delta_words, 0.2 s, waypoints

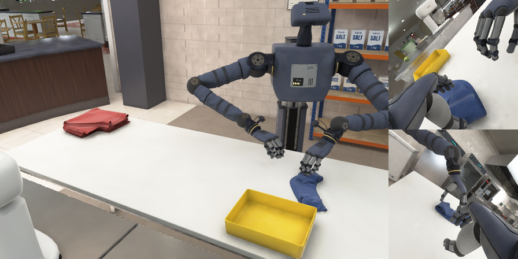R 348 726 1321, 31 88 -35, 58 -47 -66, 38, tips 15 20 124, 21 73 126, 4 73 125, -13 74 122, -28 76 109. L 463 735 1200, -13 99 -8, 83 16 53, 75, tips 15 -1 125, 21 -92 125, 4 -92 125, -13 -92 121, -28 -94 108. Base. Camera 783, -1 41 91, 100 4 0

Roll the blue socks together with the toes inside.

R right 0 close 1t500500500i500500500m500500500l500500500 L left 2 down 12 near 1 tipaway 1 tipright 1 close 1t500500500i500500500m500500500r500500500l500500500 B500500500
